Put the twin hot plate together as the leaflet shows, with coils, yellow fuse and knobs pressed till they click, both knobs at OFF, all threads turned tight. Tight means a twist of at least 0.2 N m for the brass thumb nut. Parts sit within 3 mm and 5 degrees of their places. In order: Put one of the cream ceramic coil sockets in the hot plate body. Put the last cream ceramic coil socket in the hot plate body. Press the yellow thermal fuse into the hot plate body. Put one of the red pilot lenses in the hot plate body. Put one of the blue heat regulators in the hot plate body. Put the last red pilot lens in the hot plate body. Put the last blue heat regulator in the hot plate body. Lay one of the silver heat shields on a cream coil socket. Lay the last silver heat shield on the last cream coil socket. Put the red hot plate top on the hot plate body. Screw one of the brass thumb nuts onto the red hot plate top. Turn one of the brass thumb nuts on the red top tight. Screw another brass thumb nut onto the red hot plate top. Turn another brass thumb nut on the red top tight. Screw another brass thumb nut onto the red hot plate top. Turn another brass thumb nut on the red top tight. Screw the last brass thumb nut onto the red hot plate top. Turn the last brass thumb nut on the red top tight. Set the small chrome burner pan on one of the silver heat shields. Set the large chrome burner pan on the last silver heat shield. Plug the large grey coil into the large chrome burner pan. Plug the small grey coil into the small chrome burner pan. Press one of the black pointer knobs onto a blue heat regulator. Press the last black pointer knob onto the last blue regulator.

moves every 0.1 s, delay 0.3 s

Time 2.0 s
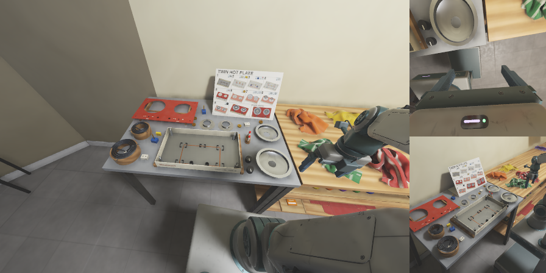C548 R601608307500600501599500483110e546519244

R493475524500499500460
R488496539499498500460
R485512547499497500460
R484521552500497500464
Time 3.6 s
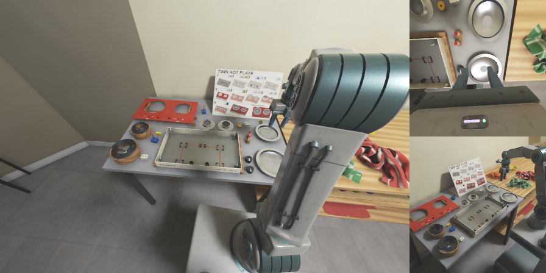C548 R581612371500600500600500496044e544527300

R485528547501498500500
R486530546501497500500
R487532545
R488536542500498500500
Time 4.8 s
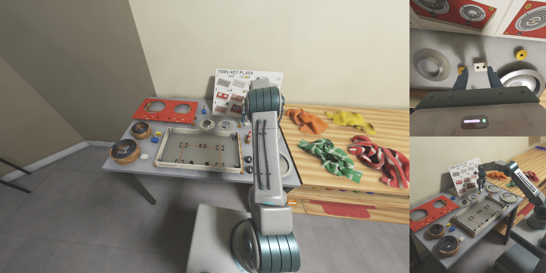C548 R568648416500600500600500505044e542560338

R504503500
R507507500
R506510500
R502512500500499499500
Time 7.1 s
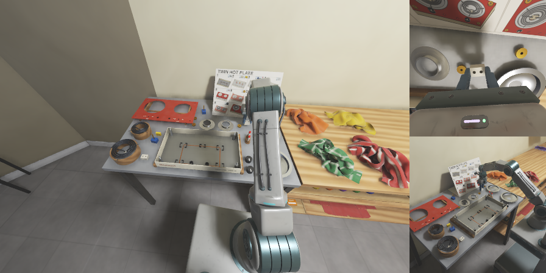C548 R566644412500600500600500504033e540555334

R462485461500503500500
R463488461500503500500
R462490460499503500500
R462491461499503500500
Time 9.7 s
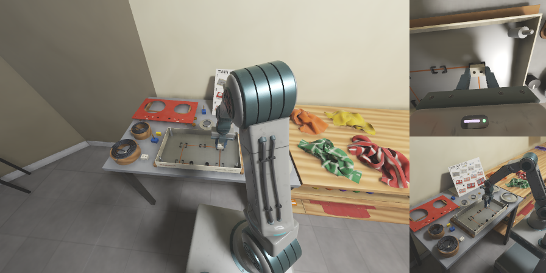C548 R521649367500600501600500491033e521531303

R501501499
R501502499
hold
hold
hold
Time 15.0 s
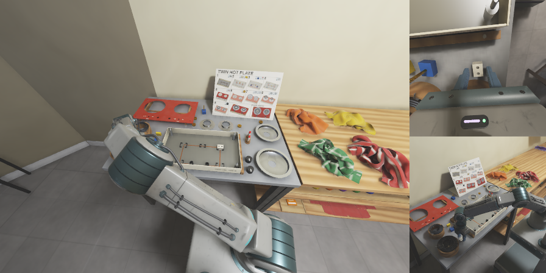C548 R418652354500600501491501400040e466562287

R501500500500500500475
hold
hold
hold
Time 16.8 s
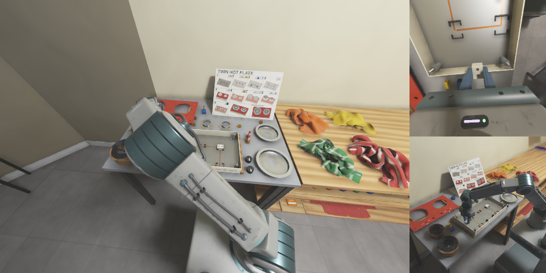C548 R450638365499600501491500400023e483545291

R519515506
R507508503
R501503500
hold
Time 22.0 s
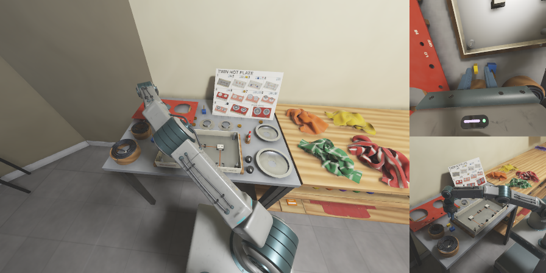C548 R431639394500600500486500401028e477579319

hold
R500499500
hold
R500500500
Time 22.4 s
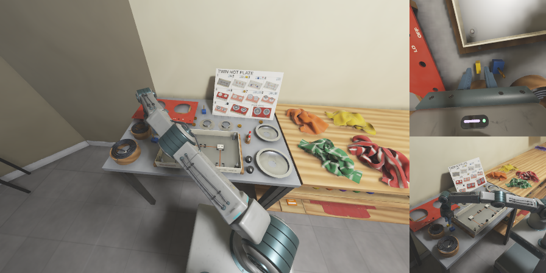C548 R428645396500600500485500401028e476585322

R499504499
R498509499
R498513499
R499514500
R500511500
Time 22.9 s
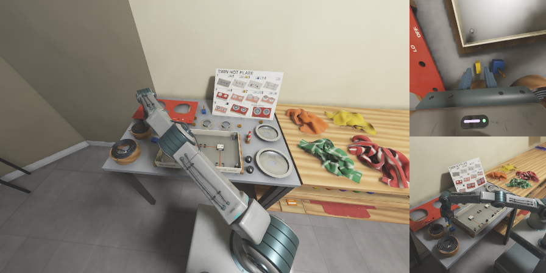C548 R428647396500600500485500401028e476586322

R500507500
hold
R501501500
R501500500501500500472
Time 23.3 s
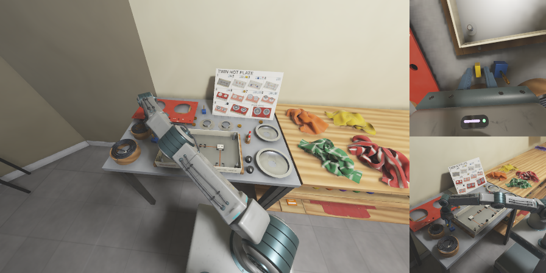C548 R428651396500600500485500401028e475587322

hold
hold
R500500500
hold
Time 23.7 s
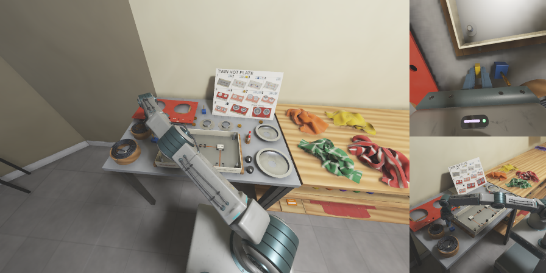C548 R428652396500600501485501401011e475587321

hold
R502482499
R506463498
R517451495e505465487
R528456491500499500500
R539467486
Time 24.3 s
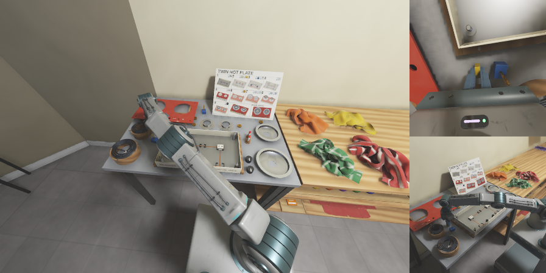C548 R428647395500600501485501401011e476583320

R548479482500498499500
R553493481
R554502480
R554508480500499500500
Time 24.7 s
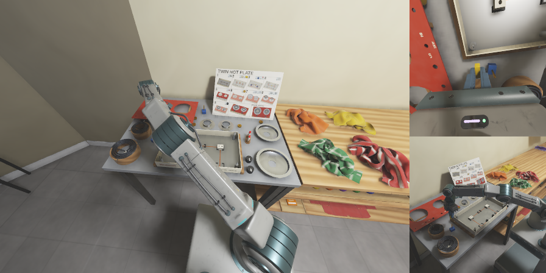C548 R441632391499600501486501401011e479562310

R554510480500498500500
R554511481e517477486
R553512481499499499500
R552513481499499499500
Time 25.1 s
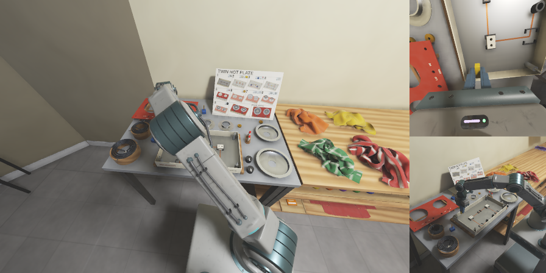C548 R463633383499600501488501401011e488547301

R552515481500499499500
R545518484500499499500
R534518487
R519514493
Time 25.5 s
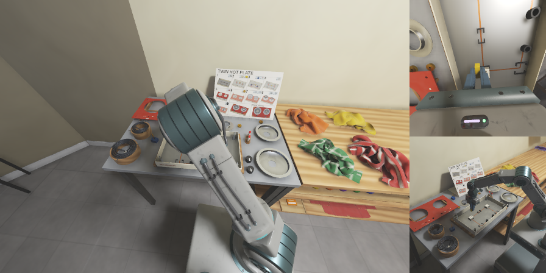C548 R484638375499600501490500401011e495539297

R507508498
R501503500
hold
hold
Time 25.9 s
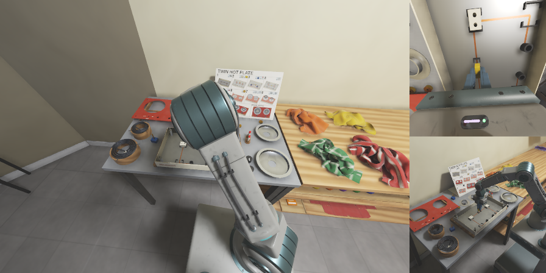C548 R496645370500600501491501400011e498538298

R500502501500499501500
R500505501
R501507501
R501508500
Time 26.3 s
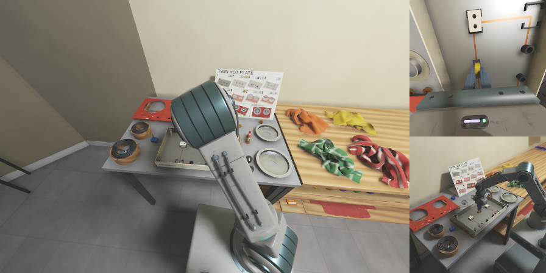C548 R496646371500600501491500400011e498538298

hold
R500502500
hold
hold
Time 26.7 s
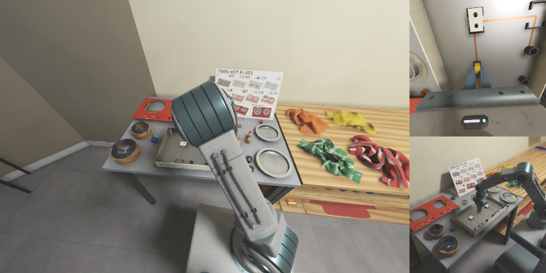C548 R497648371499600500492500400011e498539299

R500503500
R500506500
R500508500
R500509500
hold
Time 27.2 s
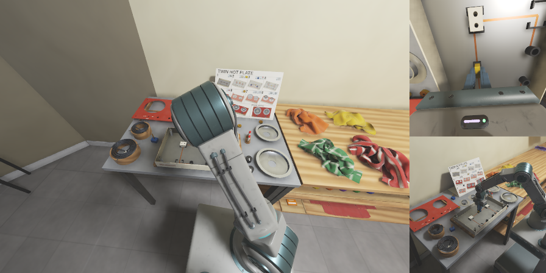C548 R496649371499600501491500400011e497539300

hold
R500504500
R500499500
R500498500
hold
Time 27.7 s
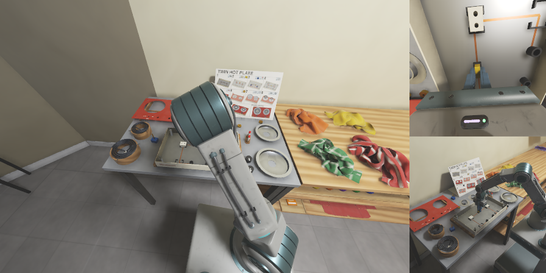C548 R496650371499600501492501400011e497540300

hold
R500500500500500500500
hold
hold
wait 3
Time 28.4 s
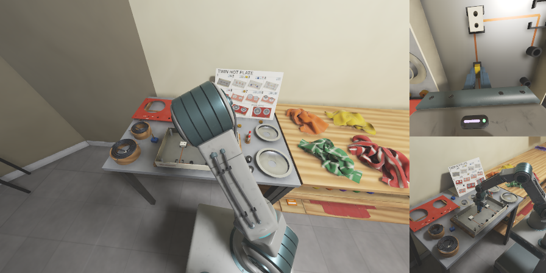C548 R496650371499600501492501400011e497539300

hold
hold
R500500500500500500510
hold
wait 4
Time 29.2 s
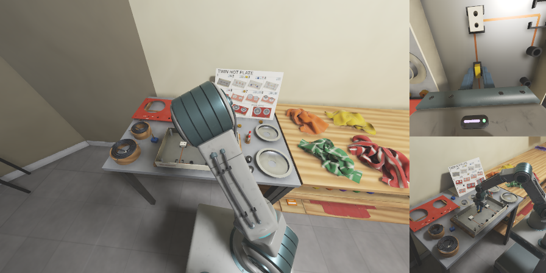C548 R496650371499600501492501400021e497539300

R504487501499499500500
R510474503499497500500
R524469507500493500500
R538475510500489500507
R548482513500487500500
R551487514499486500500
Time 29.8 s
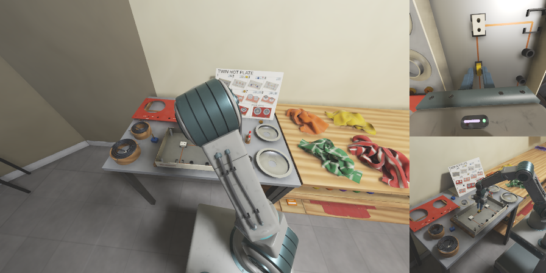C548 R501642372499600501496501400021e502536298

R552491514500485500500
R552493514500485500500
R552494514500485500500
R552495515500485500500
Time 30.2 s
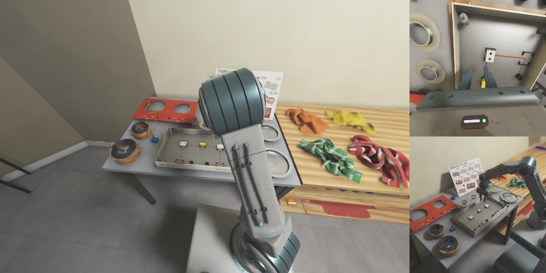C548 R521636377499600500516500401028e512534302

R552497515500485500500
R553498513500485500500e520507519
R553500514500485500500
R550503514500486500500
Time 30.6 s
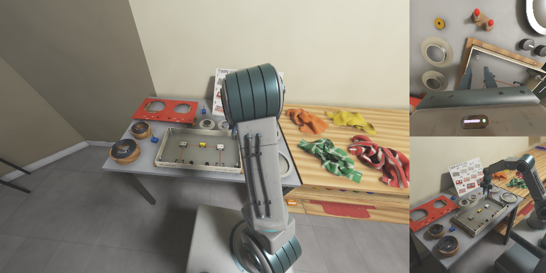C548 R542633383499600500537500407028e522534309

R541510511500489500500
R529514507500492500500
R515511504500495500500
R505504502
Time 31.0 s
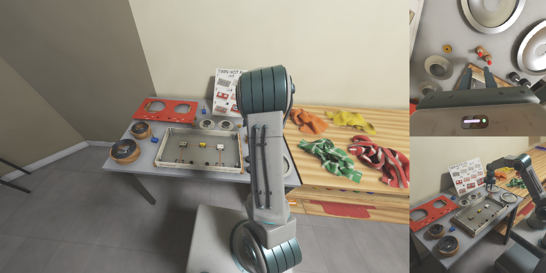C548 R562635388499600500554500416028e530539317

hold
hold
R500508499
R499517498501501500500
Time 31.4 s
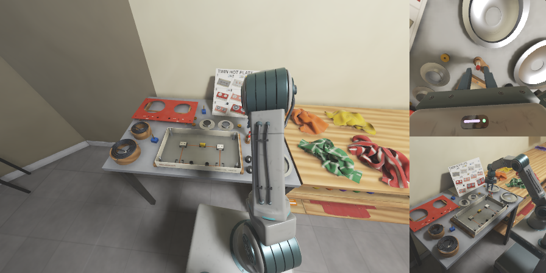C548 R566638389499600500558500418028e532540319

R499523498
R500521499
R500514500
R500507500
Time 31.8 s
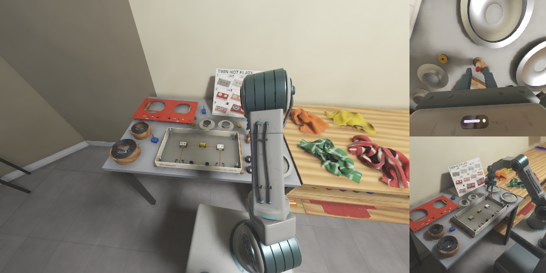C548 R566643389500600501557501418028e532542321

hold
hold
R500500500500500500480
hold
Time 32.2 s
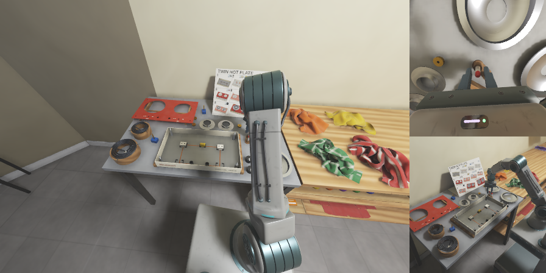C548 R566647389500600501557501418028e532543323

hold
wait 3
R500485500
R499469499500499500500
R492457496500497500500
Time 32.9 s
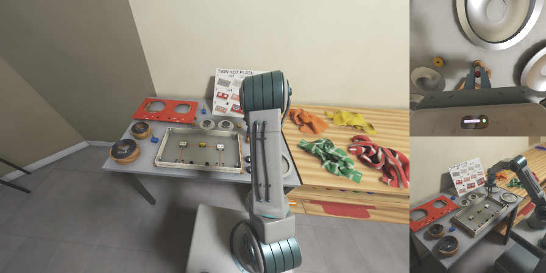C548 R566647389500600501557501418011e532543322

R482458490500495500500
R467470482500491500500
R457484475500487500500
R451496472499485500500
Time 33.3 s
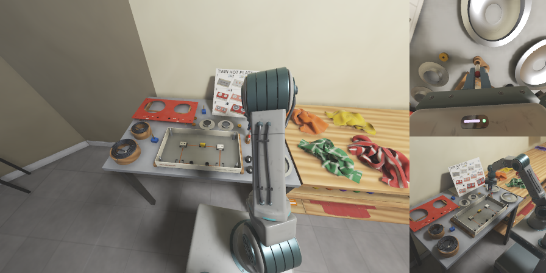C548 R564635388499600501559501419011e531537314

R449500471499485500500
R449503470500485500500
R449505470500485500500
R450506471500485500500
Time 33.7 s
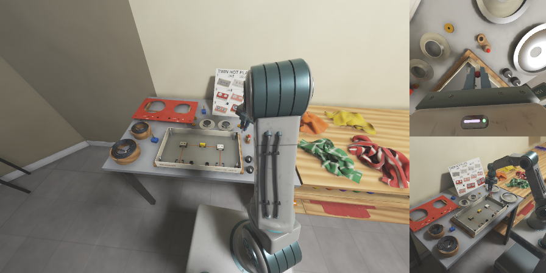C548 R546629378499600501573501431011e527529301

R450507471500485500500
R450507471500485500500
R450507471500485500500
R450507471500485500500
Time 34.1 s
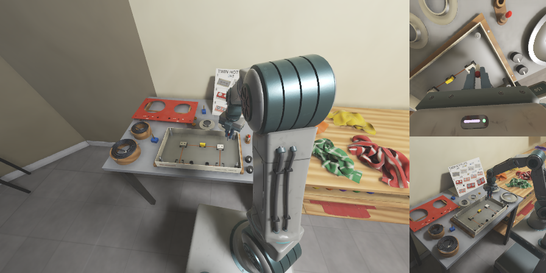C548 R526631366500600501586501448011e525525291

R450507470499485501500e489499487
R450507471499485501500
R451507471500486500500
R455506474500487500500
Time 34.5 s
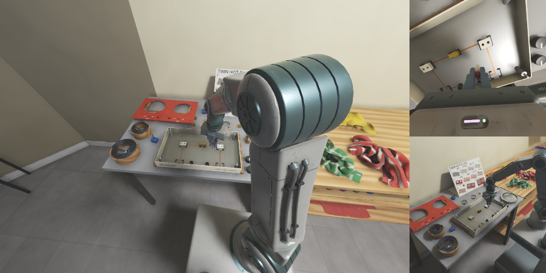C548 R505634354500600501595500468011e521524285

R461505477500489501500
R477505487500493501500
R492505495
hold
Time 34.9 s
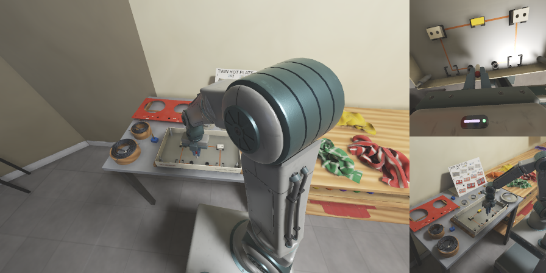C548 R485637343500600501599500487011e517524282

hold
hold
R502502501
R503505502499500500500
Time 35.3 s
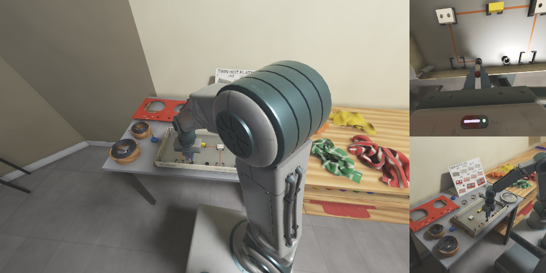C548 R482638341499600501600501491011e516524282

R503508502
R501509501
hold
R500502500
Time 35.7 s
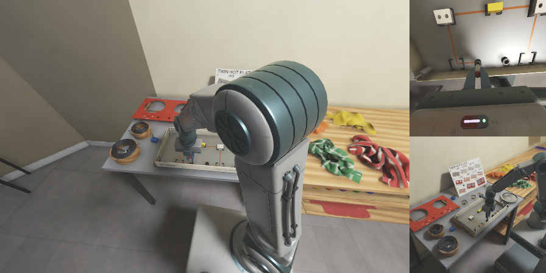C548 R482640341499600500600501491011e515525283

hold
hold
R500504500
R500507500
R500509500
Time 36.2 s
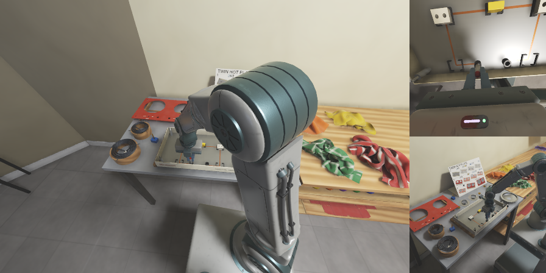C548 R482642341499600500600501491011e514525284

R500508500500500500510
R500506500500500500509
hold
hold
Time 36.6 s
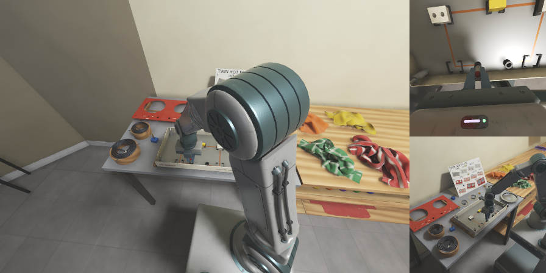C548 R482645341499600500600501491021e513526286

hold
hold
hold
hold
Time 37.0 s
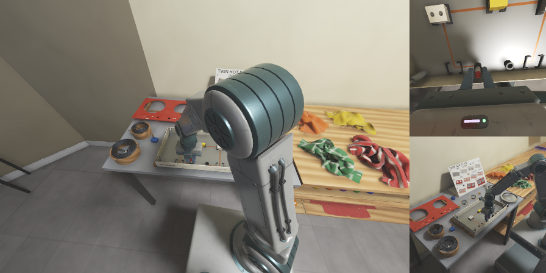C548 R482646342499600500600501491021e512527286

hold
hold
hold
R500485500
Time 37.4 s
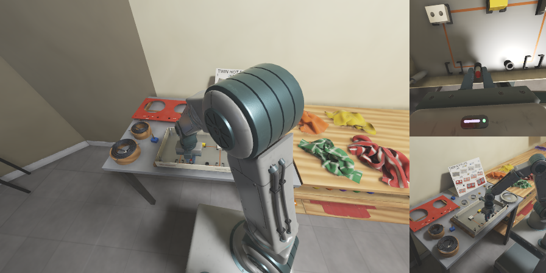C548 R482646342499600500600501491020e512527286

R499471501
R492462506501501500500
R483466512501502499532
R469478522501503499500
